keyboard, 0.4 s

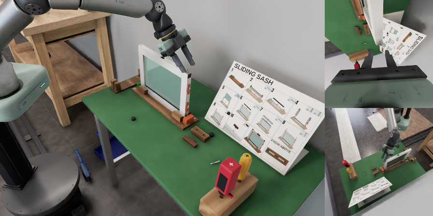R 90 454 798, 52 81 -25, 73 -27 63, 36. Base. Camera 742, 0 63 77, 100 0 0

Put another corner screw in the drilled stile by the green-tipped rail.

> d5 s12 i9 e12 l5
